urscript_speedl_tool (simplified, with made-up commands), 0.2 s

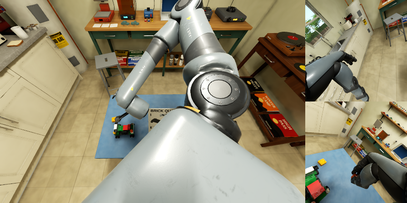R -118 528 285, -3 100 5, -39 -6 92, 6, tips 16 34 124, 24 57 126, 6 57 125, -14 43 56. L -602 311 -146, -1 100 1, 72 1 -69, 96, tips 17 13 122, 29 -106 123, 6 -107 125, -18 -107 121. Base. Head -46 58. Camera 724, 0 85 53, 100 0 0

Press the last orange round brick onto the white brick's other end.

right: speedl(in_tool([0.056, -0.078, 0.103, 0.02, 0.13, -0.26]), a=5)
right: rq_move(255)
right: set_thumb([0.000, 0.000, 0.000])
right: set_index([0.000, 0.000, 0.000])
right: set_middle([0.000, 0.000, 0.000])
right: set_ring([0.000, 0.000, 0.000])
left: speedl(in_tool([0.000, 0.000, 0.000, 0.00, 0.00, 0.00]), a=5)
left: rq_move(0)
left: set_thumb([0.000, 0.000, 0.000])
left: set_index([0.000, 0.000, 0.000])
left: set_middle([0.000, 0.000, 0.000])
left: set_ring([0.000, 0.000, 0.000])
set_base([0.000, 0.000, 0.00])
set_head([0.00, 0.00])
